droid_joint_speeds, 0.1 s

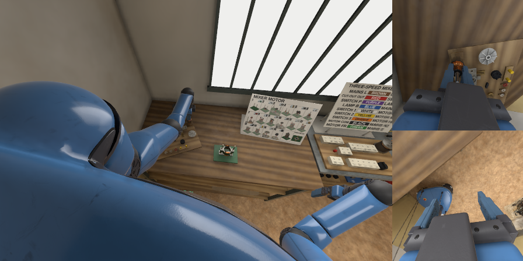R joints 31 15 99 0 -113 -31, 452 -441 202, 0 0 -100, 0 -100 0, 94. L joints 18 37 45 0 -82 -80, 608 393 100, 0 0 -100, -88 -48 0, 21. Torso joints 830. Base. Head 30 58. Camera 90 35 921, 46 27 -85, 50 -87 0

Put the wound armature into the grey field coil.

[0.01, -0.01, 0.01, 0.00, 0.00, -0.01, 0.00, 0.00, -0.10, 0.32, 0.00, -0.22, 0.00, 1.00, 0.001, 0.000, 0.000, 0.00, 0.00, 0.00]
